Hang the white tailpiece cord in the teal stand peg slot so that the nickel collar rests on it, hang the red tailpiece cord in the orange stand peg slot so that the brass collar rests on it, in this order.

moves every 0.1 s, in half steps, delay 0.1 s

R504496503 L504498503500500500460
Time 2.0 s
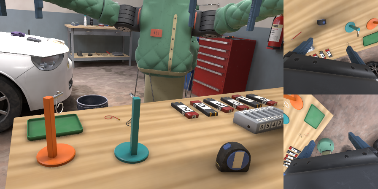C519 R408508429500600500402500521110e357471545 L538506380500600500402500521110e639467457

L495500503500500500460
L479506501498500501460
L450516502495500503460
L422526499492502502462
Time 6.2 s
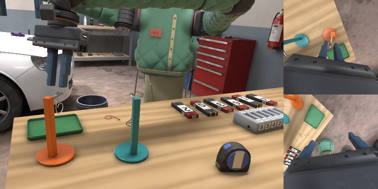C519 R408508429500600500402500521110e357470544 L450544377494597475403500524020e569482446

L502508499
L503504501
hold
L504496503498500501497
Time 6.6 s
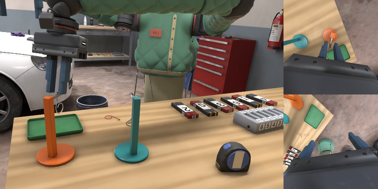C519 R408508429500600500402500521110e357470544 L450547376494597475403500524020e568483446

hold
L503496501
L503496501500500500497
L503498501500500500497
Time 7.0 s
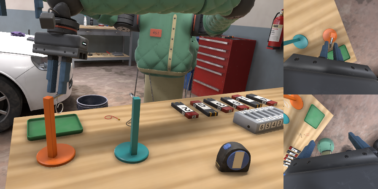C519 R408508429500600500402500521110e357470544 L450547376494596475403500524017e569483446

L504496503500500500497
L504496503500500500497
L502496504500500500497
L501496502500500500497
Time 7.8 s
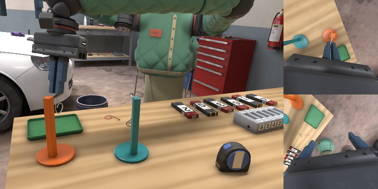C519 R408508429500600500402500521110e357470544 L450547376494597475403500524005e568483446

L503496501
hold
L503498501500500500507
hold
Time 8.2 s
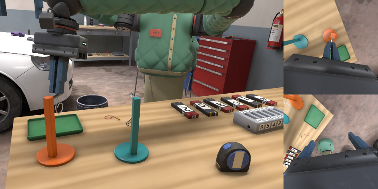C519 R408508429500600500402500521110e357470544 L450547376494597475403500524005e568483446

L504496503
hold
hold
hold
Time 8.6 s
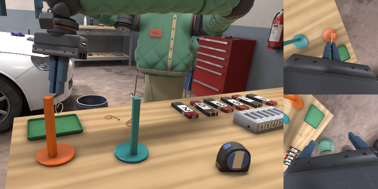C519 R408508429500600500402500521110e357470544 L450547376494597475403500524005e568483446

hold
hold
L501496502
hold
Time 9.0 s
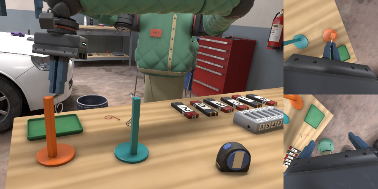C519 R408508429500600500402500521110e357470544 L450547376494597475403500524005e568483446

hold
hold
hold
hold
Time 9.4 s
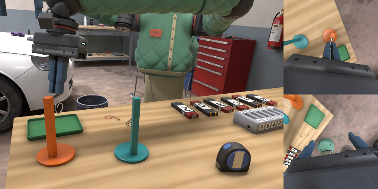C519 R408508429500600500402500521110e357470544 L450547376494597475403500524005e568483446

hold
hold
L503494505
L504490509
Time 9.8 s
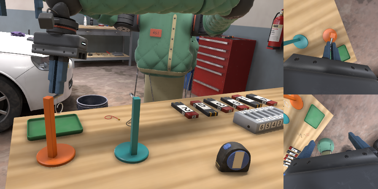C519 R408508429500600500402500521110e357470544 L450547376494597475403500524005e568483446

L505486515
L509488523
L511492532
L514494538
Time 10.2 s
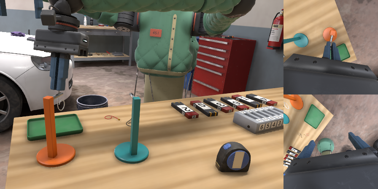C519 R408508429500600500402500521110e357470544 L450545379494597475403500524005e570482446

L514496542
L515496541501498502500
L528498535501492502500
L543496530500484500500
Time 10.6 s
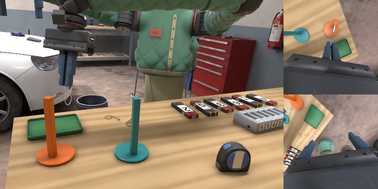C519 R408508429500600500402500521110e357470544 L453545387494596474403500524005e576480446

L566498526500474500500
L583498520502468499500
L596500516502462499500e558492501
L598500515502460499500
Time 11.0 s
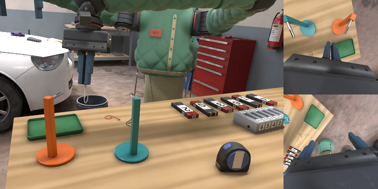C519 R408508429500600500402500521110e357470544 L465545392498596474400500507005e587477445

L595498514500460500500
L587500511500464500500
L573500505500472500500
L556500497502478499500
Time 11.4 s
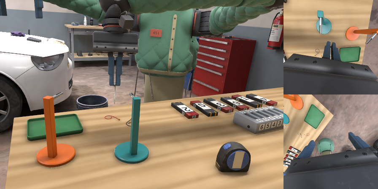C519 R408508429500600500402500521110e357470544 L484546394505596474402499480005e602474446

L536498492502486499500
L518496487
L510496489
R502496504 L505496493
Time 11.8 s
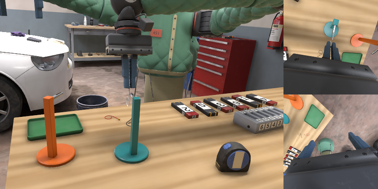C519 R408508429500600500402500521110e357471544 L492546392508597476405500470005e607474447

hold
L503496501
hold
hold
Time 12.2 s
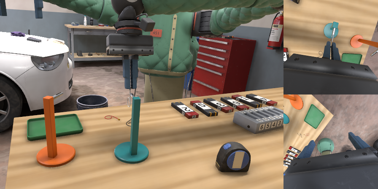C519 R408508429500600500402500521110e357471544 L492546391508597476405500470005e607474447

L503498501
hold
hold
hold
L503496501
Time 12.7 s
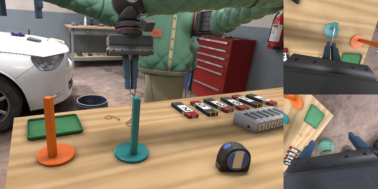C519 R407508429500600500402500521110e357471544 L492546391508597476405500470005e607474447

L504496498
L505496496498500501500
L505496491
L506496488
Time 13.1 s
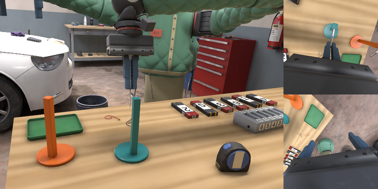C519 R407508429500600500402500521110e357471544 L492546390508597475405500470005e607474447

L508496485
L509498482
L509498482
L507500486
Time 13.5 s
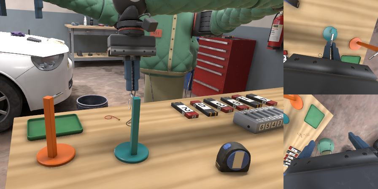C519 R407508429500600500402500521110e357471544 L494546386508597475405500470005e607475447

L506500490
L504502494
hold
L503500501
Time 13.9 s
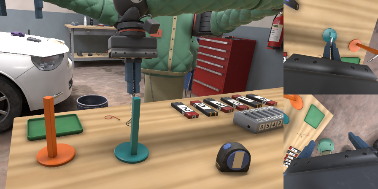C519 R407508429500600500402500521110e357471544 L494547384508597475405500470005e607476447

hold
hold
hold
hold
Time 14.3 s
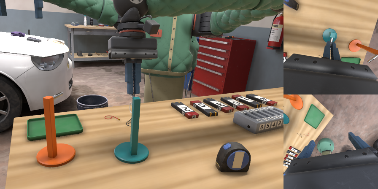C519 R407508429500600500402500521110e357471544 L494547384508596475405500470005e607476447

hold
hold
hold
hold
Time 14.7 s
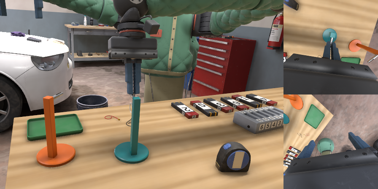C519 R407508429500600500402500521110e357471544 L494547384508596475405500470005e607476447

hold
hold
hold
hold
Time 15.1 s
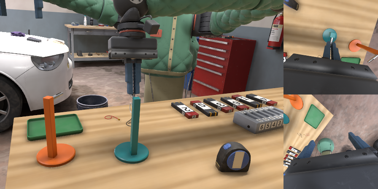C519 R407508429500600500402500521110e357471544 L494547384508596475405500470005e607476447

L503496501500500500517
hold
hold
hold
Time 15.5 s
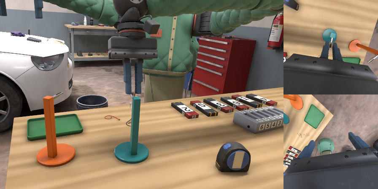C519 R407508429500600500402500521110e357471544 L494547384508597475405500470022e607476447

hold
hold
hold
hold
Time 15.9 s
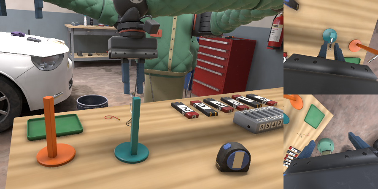C519 R407508429500600500402500521110e357471544 L494547384508596475405500470022e607476447

hold
hold
hold
hold
L502492504
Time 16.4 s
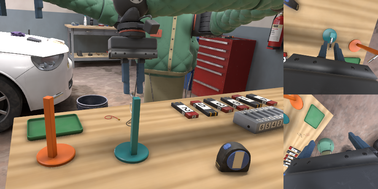C519 R407508429500600500402500521110e357471544 L494547384508596475405500470022e607476447

L502484504
L502474508
L500470513501498502504
L496482529504494503500e484496499
